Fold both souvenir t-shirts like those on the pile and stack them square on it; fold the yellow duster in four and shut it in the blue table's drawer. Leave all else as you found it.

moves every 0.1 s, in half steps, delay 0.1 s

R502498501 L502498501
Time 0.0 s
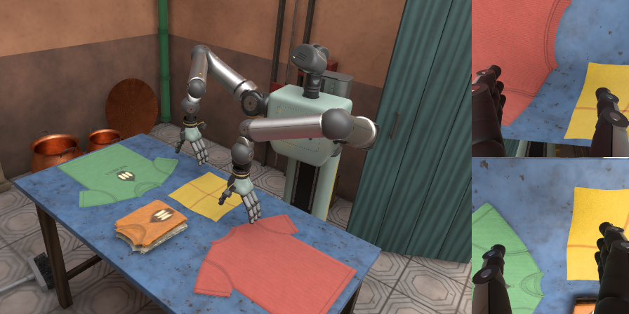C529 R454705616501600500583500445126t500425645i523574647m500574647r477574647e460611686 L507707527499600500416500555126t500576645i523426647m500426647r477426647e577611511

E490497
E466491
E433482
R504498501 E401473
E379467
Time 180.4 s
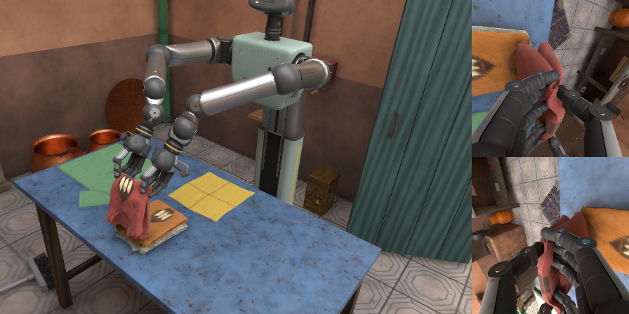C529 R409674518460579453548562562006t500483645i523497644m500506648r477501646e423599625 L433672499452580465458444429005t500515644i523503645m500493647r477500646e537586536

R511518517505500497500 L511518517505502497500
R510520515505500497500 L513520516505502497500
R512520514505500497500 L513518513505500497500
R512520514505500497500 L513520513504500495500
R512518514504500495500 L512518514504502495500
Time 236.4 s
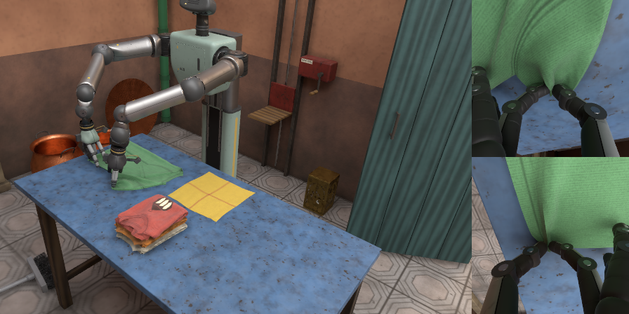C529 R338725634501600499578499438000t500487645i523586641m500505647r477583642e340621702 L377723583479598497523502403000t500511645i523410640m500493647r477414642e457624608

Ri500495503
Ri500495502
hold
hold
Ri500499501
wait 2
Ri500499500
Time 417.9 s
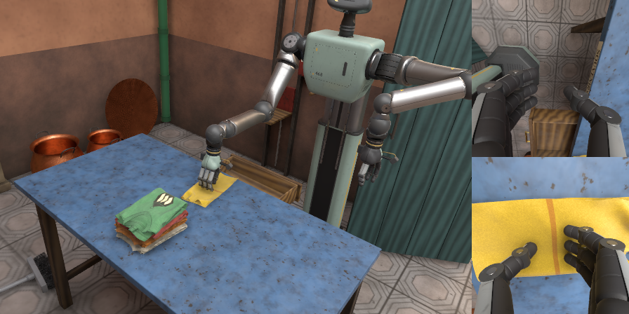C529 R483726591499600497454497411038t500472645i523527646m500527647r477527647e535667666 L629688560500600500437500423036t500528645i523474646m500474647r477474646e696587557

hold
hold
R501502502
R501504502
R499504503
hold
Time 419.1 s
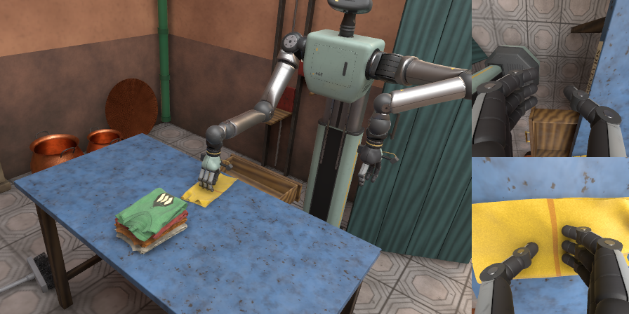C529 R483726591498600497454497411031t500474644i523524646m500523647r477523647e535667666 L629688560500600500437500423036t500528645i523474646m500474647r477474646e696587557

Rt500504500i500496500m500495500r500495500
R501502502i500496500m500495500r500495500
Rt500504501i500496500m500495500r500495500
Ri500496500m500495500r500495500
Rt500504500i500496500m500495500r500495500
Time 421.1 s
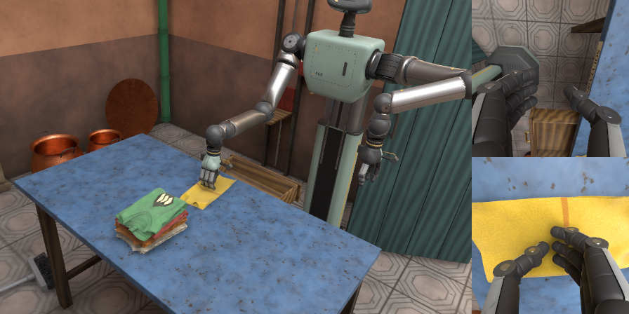C529 R483726591499600496454496411003t500489645i523510646m500510646r477509646e535667667 L629688560500600500437500423036t500528645i523474646m500474647r477474646e696587557

R500486500
R498492501
hold
hold
R497498499t500496500i500504500m500504500r500504500
R498498497502500499500t500492500i500507500m500507500r500507500
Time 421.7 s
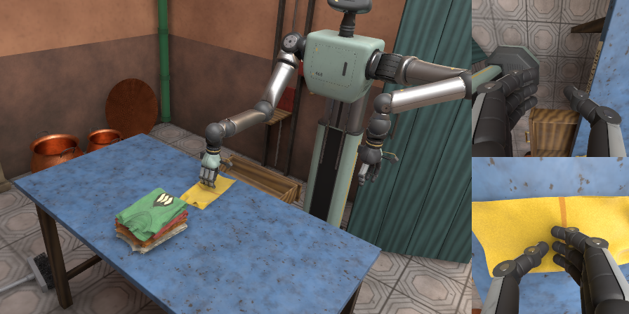C529 R482724590499600497454497411004t500489645i523510646m500510646r477510647e535667666 L629688560500600500437500423036t500528645i523474646m500474647r477474646e696587557

R498496497t500490500i500510500m500510500r500510500
R498496497t500488500i500511500m500511500r500511500
R495498496t500488500i500512500m500512500r500512500
R495498496t500488500i500512500m500512500r500512500
R497496495t500488500i500512500m500512500r500512500
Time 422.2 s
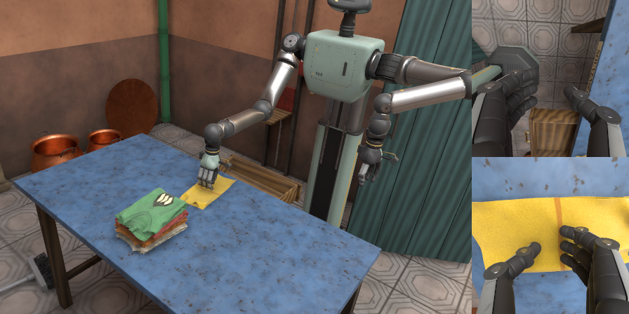C529 R482723589499600498454498411030t500476645i523523646m500523646r477523647e533664664 L629688560500600500437500423036t500528645i523474646m500474647r477474646e696587557

R497496495t500489500i500510500m500510500r500511500
R498498497t500492500m500507500r500507500
R496498498
hold
R497496499
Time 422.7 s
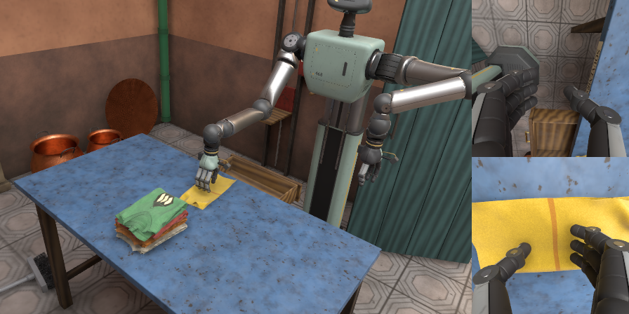C529 R481723587499600498454498411056t500463645i523536646m500536646r477536647e532663662 L629688560500600500437500423036t500528645i523474646m500474647r477474646e696587557

hold
hold
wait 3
R501504502
R501510502502500499500
R499512503
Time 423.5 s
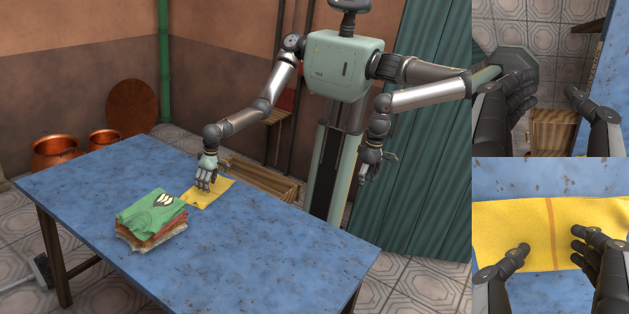C529 R480723586499600498454498411058t500462645i523536646m500537646r477537647e532662662 L629688560500600500437500423036t500528645i523474646m500474647r477474646e696587557

R498512501
R499510503
R499506503
R499504503
hold
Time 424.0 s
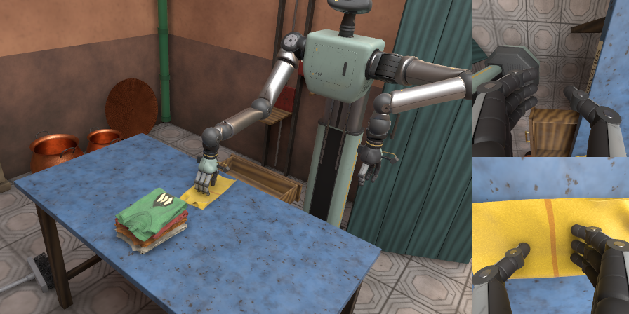C529 R480726586500600499454499411058t500462645i523536646m500537646r477537647e531661661 L629688560500600500437500423036t500528645i523474646m500474647r477474646e696587557

hold
R499504503500500500500t500502500i500498500m500498500r500498500
Rt500505500i500495500m500495500r500495500
hold
Ri500495500m500495500r500495500
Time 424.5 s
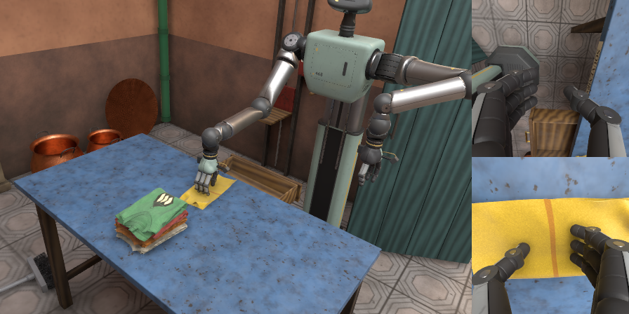C529 R480727586500600500454500411056t500462645i523535646m500535647r477535647e531661660 L629688560500600500437500423036t500528645i523474646m500474647r477474646e696587557

Rt500505500i500495500m500495500r500495500
Rt500505500i500495500m500495500r500495500
Rt500505500
Rt500505500
Rt500505500
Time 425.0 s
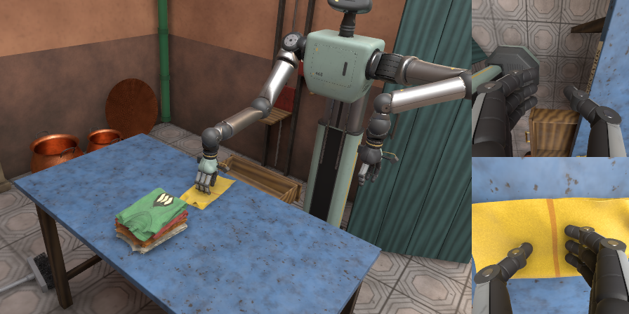C529 R480727586500600500454500411044t500466645i523527646m500528647r477528647e531661660 L629688560500600500437500423036t500528645i523474646m500474647r477474646e696587557

Rt500502500m500499500r500499500
Rt500507499i500496499m500496499r500496499
Rt500511498i500494499m500493499r500493499
Rt500513497i500493499m500493499r500493499
Rm500495499r500494499
Rt500504500i500496500m500497500
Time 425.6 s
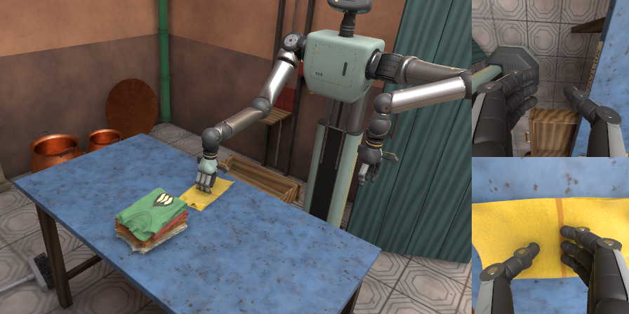C529 R480727586500600500454500411026t500477643i523521645m500521646r477521646e531661661 L629688560500600500437500423036t500528645i523474646m500474647r477474646e696587557

Rt500500501r500498500
Rt500498502
hold
Rt500497502i500500501r500500501
Rt500497501m500499501
hold
Rr500499500
R501496504i500499500
R499490503
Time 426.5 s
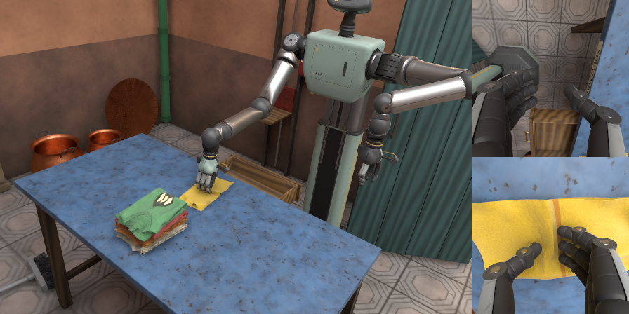C529 R480727586500600499454499411023t500479644i523519646m500519647r477518646e531661661 L629688560500600500437500423036t500528645i523474646m500474647r477474646e696587557

R498484501500500500500t500498501
R500480500i500504500m500504500r500504500
R501486502t500496501i500508500m500507500r500508500
Rt500495500i500509500m500508500r500508500
Ri500506500r500506500
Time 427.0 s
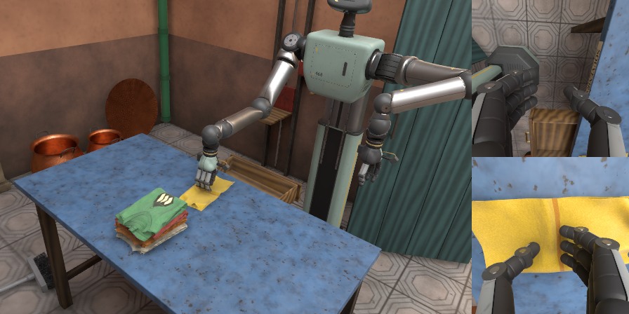C529 R480724586500600499454499411030t500475645i523523646m500523647r477523646e531661661 L629688560500600500437500423036t500528645i523474646m500474647r477474646e696587557

Rt500497500
hold
R498498501502500499500t500495500i500504500m500504500r500504500
R499496498t500492500i500507500m500507500r500507500
R498496497t500491500i500508500m500508500r500508500
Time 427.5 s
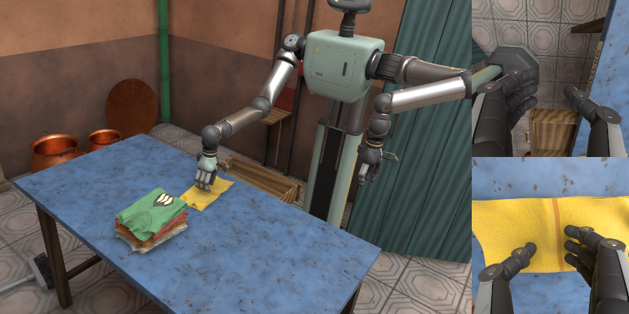C529 R480724586500600500454500411041t500470645i523529646m500529647r477529646e531660660 L629688560500600500437500423036t500528645i523474646m500474647r477474646e696587557

R498496497m500506500r500506500
R495496496500500500500
R498496497502500499500
R499496498
hold
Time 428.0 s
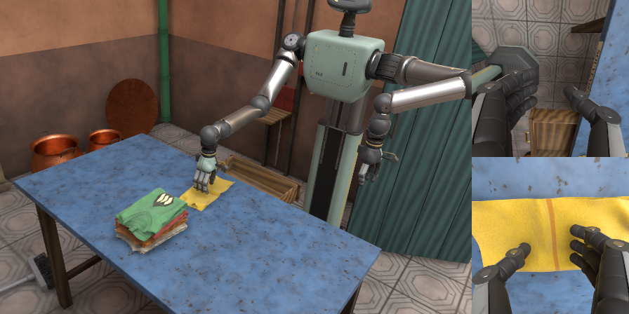C529 R479723584501600501454502411055t500463645i523535646m500535647r477535646e529658658 L629688560500600500437500423036t500528645i523474646m500474647r477474646e696587557

hold
R499498503
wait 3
R498504501
R497512499500498500500
R498514501
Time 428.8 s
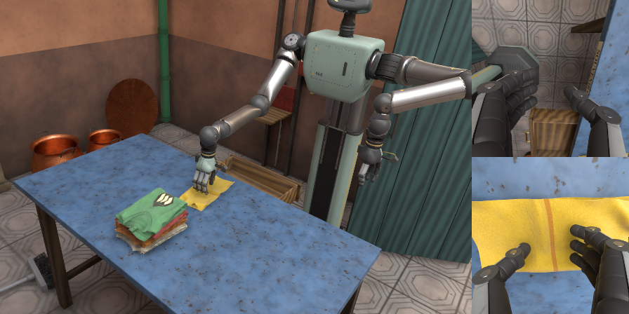C529 R479724583501600501455502411055t500463645i523535646m500535647r477536646e529656657 L629688560500600500437500423036t500528645i523474646m500474647r477474646e696587557

R501512502
R501510502
R499506503
R501504504
R501504504i500501500
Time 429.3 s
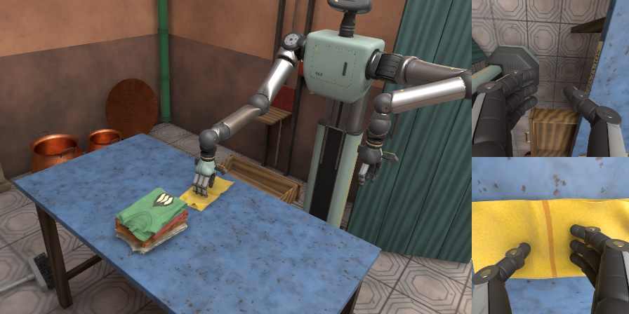C529 R479727583501600501455502411056t500462645i523535646m500535647r477536646e528655656 L629688560500600500437500423036t500528645i523474646m500474647r477474646e696587557

Rm500501500
hold
R501504504
hold
Rt500502500i500499500m500499500r500498500
Rt500505500i500495500m500495500r500495500
Rt500509500i500492500m500491500r500492500
Rt500511500i500489500m500489500r500489500
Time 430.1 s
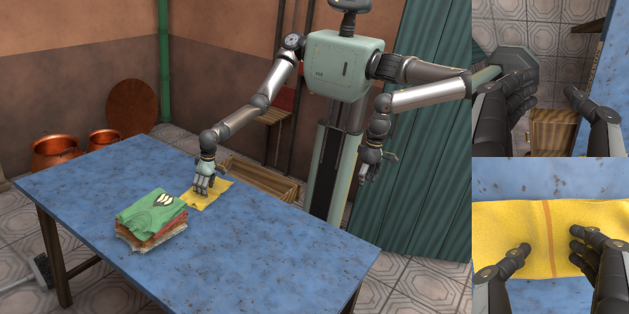C529 R479727583501600501455502411052t500464645i523533646m500533647r477533646e528655656 L629688560500600500437500423036t500528645i523474646m500474647r477474646e696587557

Ri500494500m500494500r500494500
Rt500505499
Rt500510498i500495499m500495499r500495499
Rt500513496i500493498m500493498r500493498
Rt500512497m500493499
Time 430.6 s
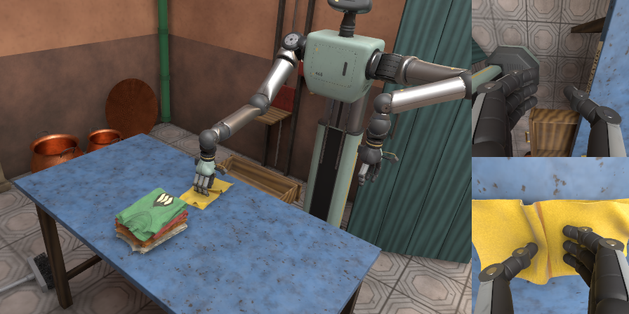C529 R479727583501600501455502411032t500475644i523524646m500524646r477524646e528655656 L629688560500600500437500423036t500528645i523474646m500474647r477474646e696587557

Rt500509498i500495499m500494499r500494499
Rt500506499i500496500m500495500
R501502504i500496500m500496500r500496500
Rt500501501i500498501
Rt500498502r500499501
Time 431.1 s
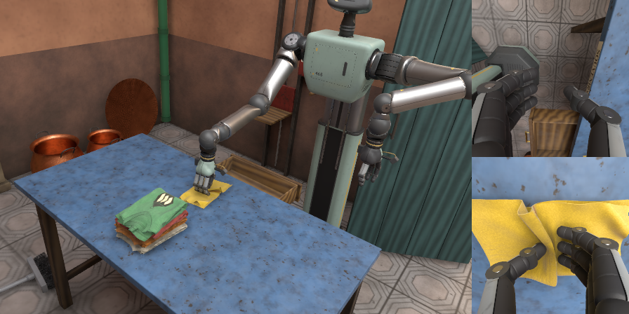C529 R478727583501600501455501411014t500486641i523517645m500517645r477517645e528655656 L629688560500600500437500423036t500528645i523474646m500474647r477474646e696587557

Rt500497502m500500501r500500501
Rt500497502i500500501r500501501
hold
Rt500497501
hold
Ri500501501
Rt500498501
Rt500499501
Rt500504499i500498500m500498500r500498500
Rt500509497i500496499m500495499r500495499
Rt500512495i500494498m500493498r500493498
Ri500494498m500493498
Rt500508498i500495499r500496499
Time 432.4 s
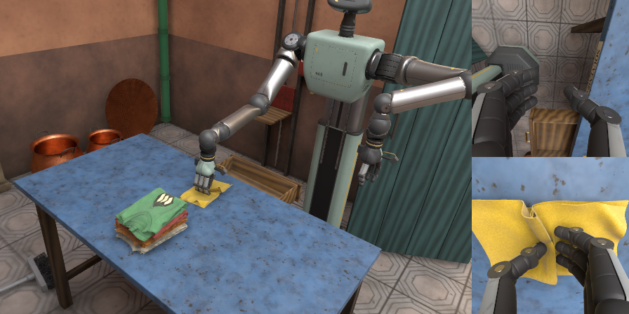C529 R478727583501600501455501411008t500488642i523513645m500513645r477513645e528655656 L629688560500600500437500423036t500528645i523474646m500474647r477474646e696587557

Rm500495499r500497500
Ri500497500r500497500
Rt500506498i500497499m500494499r500496499
Ri500496499m500493499r500496499
Rr500496499
R503502505t500507497m500493498
Rm500493498
Ri500497499r500497499
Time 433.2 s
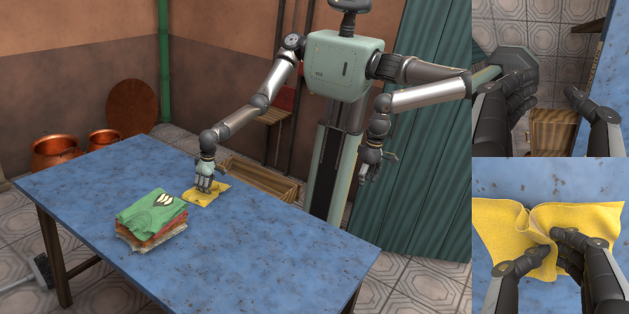C529 R478727583501600501455501411003t500491642i523508644m500512646r477508645e528655656 L629688560500600500437500423036t500528645i523474646m500474647r477474646e696587557

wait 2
R501500504
R502498506
R502494506500500500500
R501490504m500492497
R502486503
R502484503498500501500
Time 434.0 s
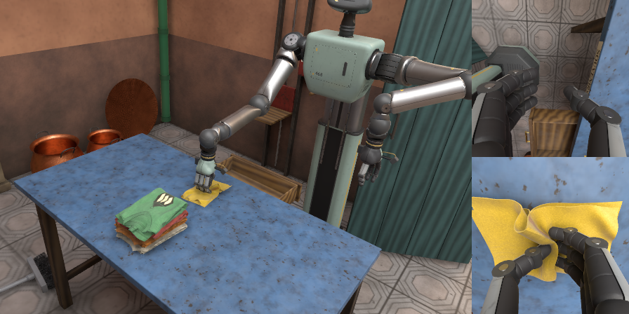C529 R479726583501600501455501411003t500492641i523507644m500512646r477507644e528656657 L629688560500600500437500423036t500528645i523474646m500474647r477474646e696587557

R502482503
R501480504
R501478504497500499500
R502476506t500507498
R503470505498500501500r500497499
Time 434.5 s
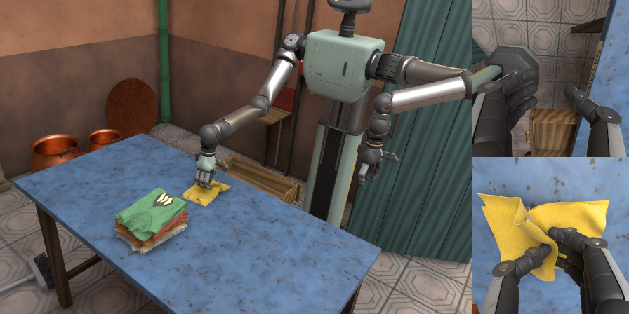C529 R479721583500600500455500411003t500492641i523506644m500512646r477507644e529658658 L629688560500600500437500423036t500528645i523474646m500474647r477474646e696587557

R503466505497500502500i500498500
R502464506497500502500t500507497m500491497
R503462508497500502500
R503460508497500502500t500508497i500498500m500490497r500497500
R504460509496500501500
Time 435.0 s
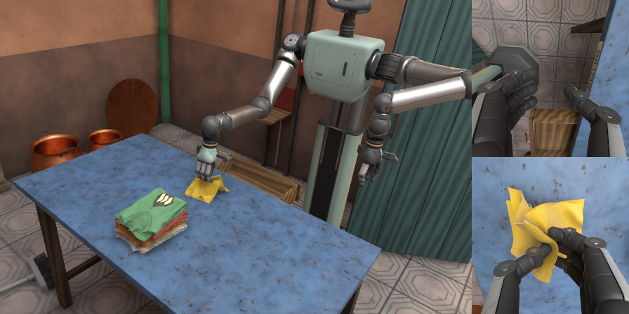C529 R479712584498600497455497411002t500493642i523506644m500513647r477506644e531660660 L629688560500600500437500423036t500528645i523474646m500474647r477474646e696587557

R505462508496500501500i500498499
R504464507497500502500t500507497r500497499
R504466509495500503500t500506498i500499500
R505468511495500503500t500504498m500491497r500498499
R506470513496500501500t500503499i500500501m500492498r500499500
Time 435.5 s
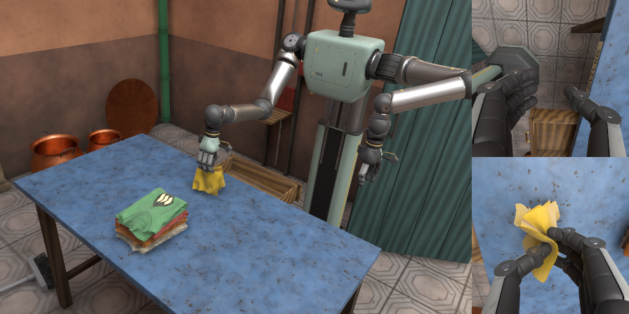C529 R480702585496600493455492411002t500493643i523505644m500512647r477506645e533663661 L629688560500600500437500423036t500528645i523474646m500474647r477474646e696587557

R505470511494500502500t500502499m500493498
R505474511t500501500i500501501r500500501
R505476511497500502500m500494498
R505476511497500502500t500500501i500501500m500495498r500501500
R505480511497500502500
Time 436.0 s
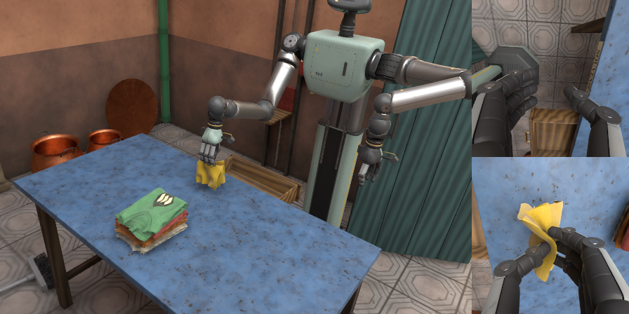C529 R481695588494599489455487411003t500491644i523506646m500511648r477506646e535665663 L629688560500600500437500423036t500528645i523474646m500474647r477474646e696587557

R504484509497500502500t500500501i500501500m500496499
R504486509
Ri500501501
Rt500500499
hold
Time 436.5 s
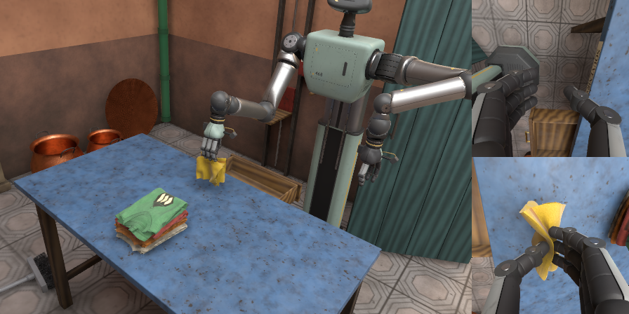C529 R482691589493599487455485412003t500490645i523507646m500510647r477507646e537666664 L629688560500600500437500423036t500528645i523474646m500474647r477474646e696587557

hold
Rt500501500r500500501
R499498503498500501500
hold
hold
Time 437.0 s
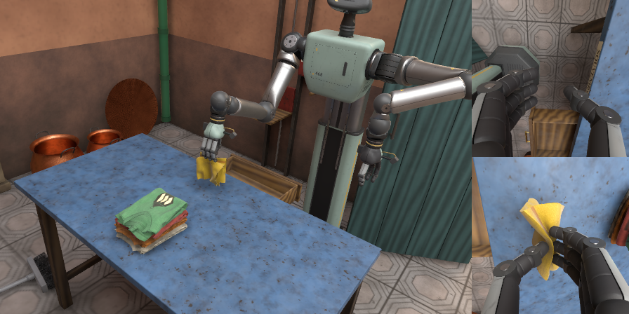C529 R482691589493599486456484412003t500489645i523508647m500509647r477507647e537666664 L629688560500600500437500423036t500528645i523474646m500474647r477474646e696587557

hold
hold
hold
hold
hold
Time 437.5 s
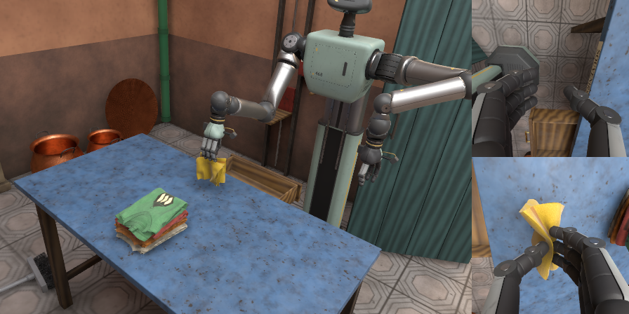C529 R482691589493599486456484412003t500489645i523508647m500509647r477507647e537666664 L629688560500600500437500423036t500528645i523474646m500474647r477474646e696587557

hold
hold
hold
hold
hold
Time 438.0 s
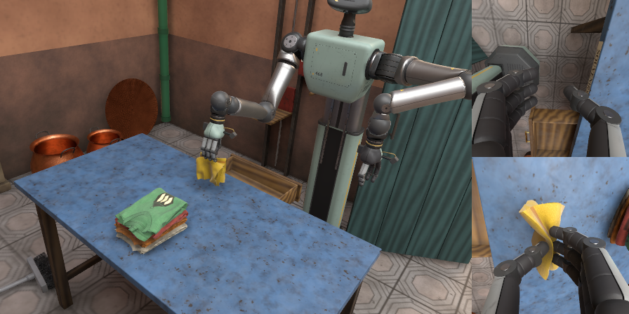C529 R482691589493599486456484412003t500489645i523508647m500509647r477507647e537666664 L629688560500600500437500423036t500528645i523474646m500474647r477474646e696587557

hold
hold
hold
hold
hold
Rt500512494i500504500m500493497
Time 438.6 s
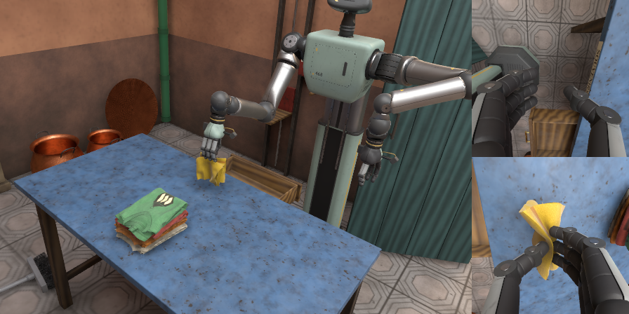C529 R482691589493599486456484412003t500489645i523508647m500509647r477507647e537666664 L629688560500600500437500423036t500528645i523474646m500474647r477474646e696587557

hold
hold
Ri500504500
Rm500492497
Ri500504499
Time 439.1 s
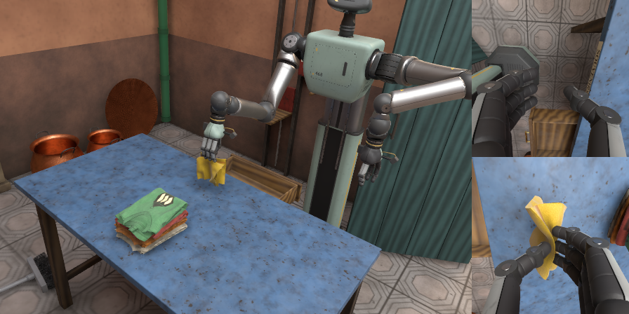C529 R482691589493599486456484412001t500492643i523512647m500511647r477507647e537666664 L629688560500600500437500423036t500528645i523474646m500474647r477474646e696587557

Ri500504499
Rt500508496i500505500
Ri500506501
Ri500506501
Ri500506501
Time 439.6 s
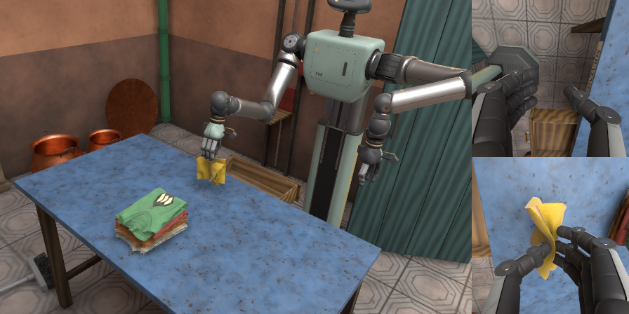C529 R482691589493599486456484412001t500492643i523518646m500511647r477507647e537666664 L629688560500600500437500423036t500528645i523474646m500474647r477474646e696587557

Ri500506500
Ri500506500
Ri500506500
Ri500506500
hold
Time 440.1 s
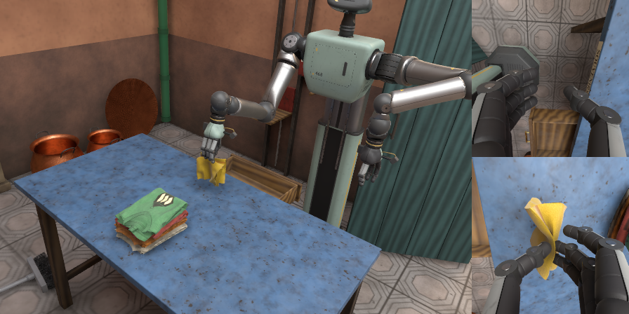C529 R482691589493599486456484412001t500492643i523527647m500511647r477507647e537666664 L629688560500600500437500423036t500528645i523474646m500474647r477474646e696587557

Re489498505
Re482496509
Re481496508
Re481494503
R501498502e479492502
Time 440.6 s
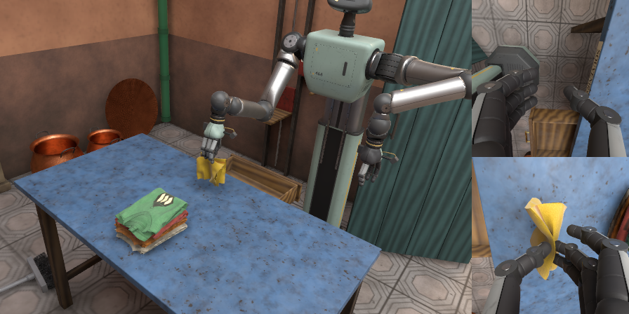C529 R482691589493599486455484412001t500492643i523531647m500511647r477507647e534666666 L629688560500600500437500423036t500528645i523474646m500474647r477474646e696587557

Re479488502
Re480488499
R501498504e479486497
Re478484495
Re478482493
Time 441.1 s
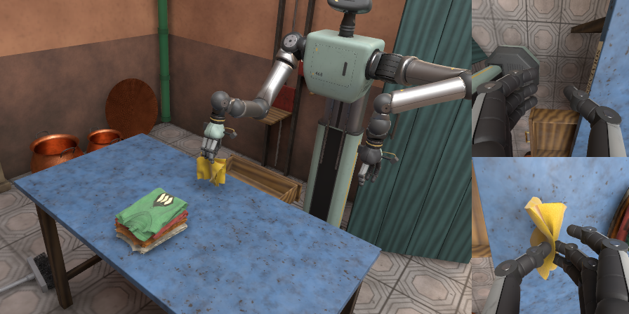C529 R482691589493599486455484412001t500492643i523531647m500511647r477507647e528664667 L629688560500600500437500423036t500528645i523474646m500474647r477474646e696587557

Re479480490
R499498503502500499500e479478490
R501498504e480480492
R504498509498500501500e489494502
R505494516492500503500
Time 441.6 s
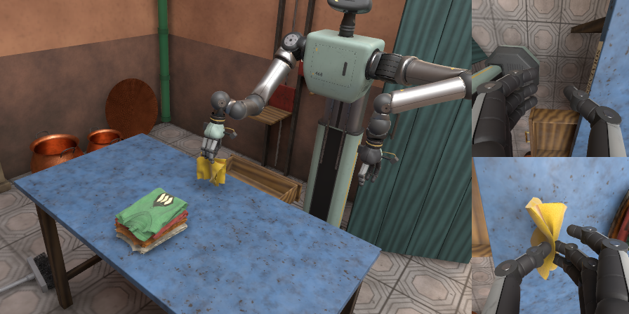C529 R482691589493599486455485412001t500492643i523531647m500511647r477507647e522659666 L629688560500600500437500423036t500528645i523474646m500474647r477474646e696587557

R507494522491500504500
R509494525491498504500
R510492527489498505500e515530533
R511492528487500506500e522536538
R512494533487500506500e521532539
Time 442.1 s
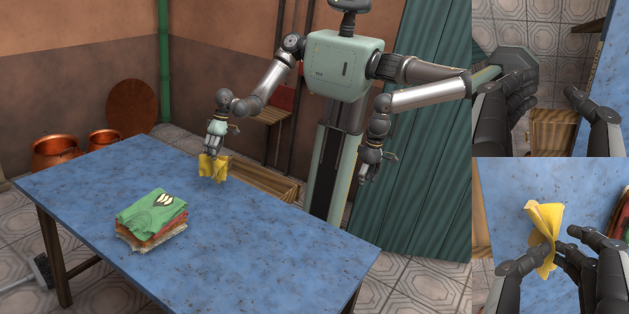C529 R484690594489597478457475413001t500492643i523531647m500511647r477507647e523665674 L629688560500600500437500423036t500528645i523474646m500474647r477474646e696587557

R511494536487500506500e516526539
R512494537486500507500
R514494539486500507500
R515496541486500507500
R513498542487500509500
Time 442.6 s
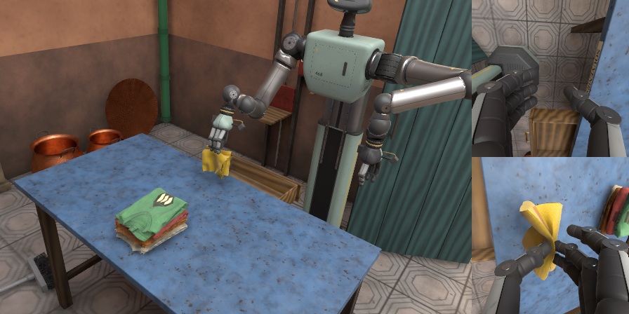C529 R487688603483592465459462418001t500493643i523531647m500511648r477507647e528673687 L629688560500600500437500423036t500528645i523474646m500474647r477474646e696587557

R514500543487500509500
R514500543487500506500
R512500544489500505500e558526526
R512502544492500505500e563524523
R512502544492500505500e559520521
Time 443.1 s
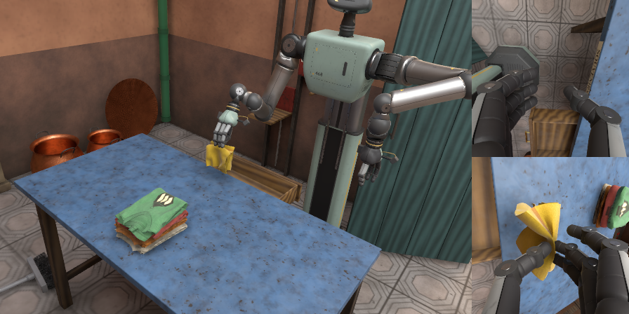C529 R491688614477586454462449423001t500493643i523531647m500511648r477507647e540680698 L629688560500600500437500423036t500528645i523474646m500474647r477474646e696587557

R512502544491500504500e559516514
R511502546491500504500e564514506
R510502544492500505500e565510498
R507504541492502505500e558506493
R506504539493502504500e553502487
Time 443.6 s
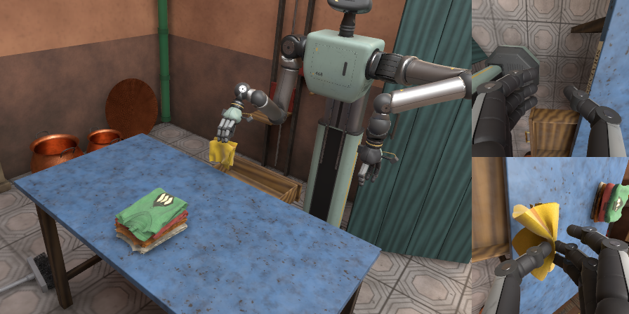C529 R494689625474580446464440428001t500493643i523531647m500511648r477507647e558685702 L629688560500600500437500423036t500528645i523474646m500474647r477474646e696587557

R506506539493500504500e553500479
R507504536493500504500e552498473
R505504530495500503500e536496479
R503504527497500502500e522496486
R501504516e510498493
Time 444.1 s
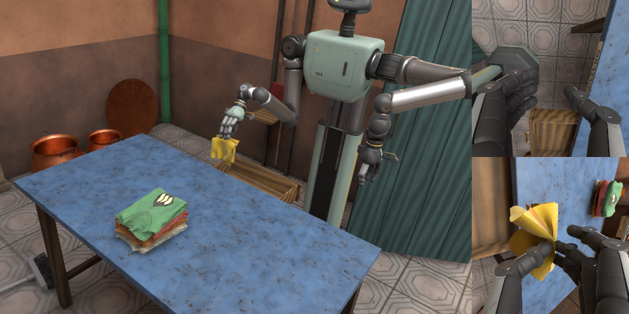C529 R496690634470575441466434433001t500493643i523531647m500511648r477507647e573684696 L629688560500600500437500423036t500528645i523474646m500474647r477474646e695587557

R500502507e502500499
Re497500499
hold
hold
hold
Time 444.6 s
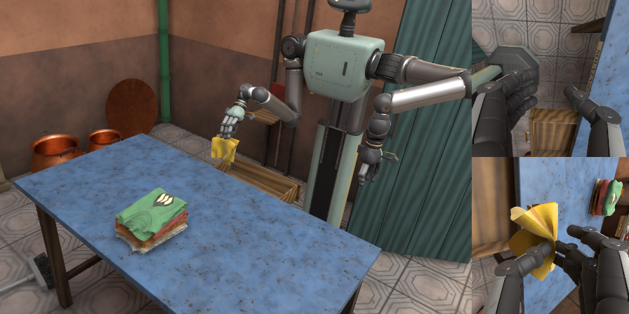C529 R496690636470574440467433433001t500493643i523531647m500511648r477507647e575684695 L629688560500600500437500423036t500528645i523474646m500474647r477474646e695587557

hold
hold
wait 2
R502500506504496502500
R505502511508492504500e500504519
R506504513508492504500e506502520
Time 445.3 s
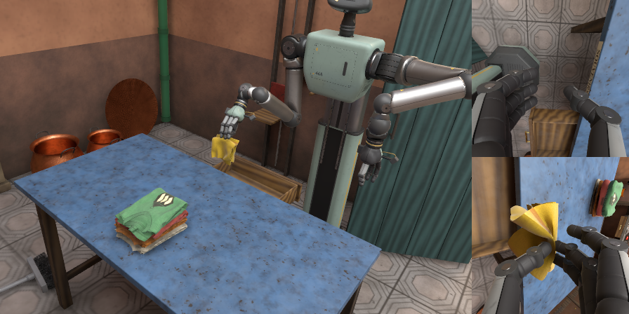C529 R496690636470575441468434432001t500493643i523531647m500511648r477507647e574684697 L629688560500600500437500423036t500528645i523474646m500474647r477474646e695587557

R507504514509490506500e501502523
R507506514512488507500e493504533
R507508514513486506500e486504540
R507508514513486506500
R508508516514486507500
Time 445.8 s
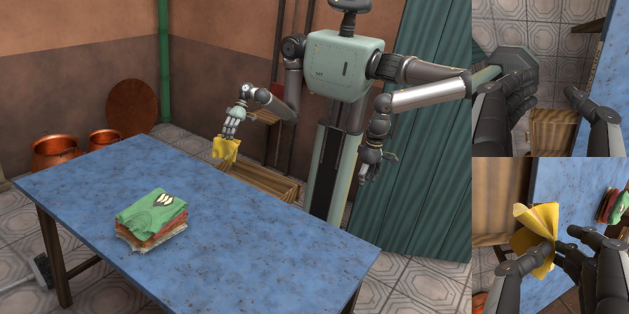C529 R498692640472579446479440423001t500493643i523531647m500511648r477507647e573685705 L629688560500600500437500423036t500528645i523474646m500474647r477474646e695587557

R508510516515484509500
R510510515515482509500
R509512513517482508500
R507514514518482510500
R505514516518482510500
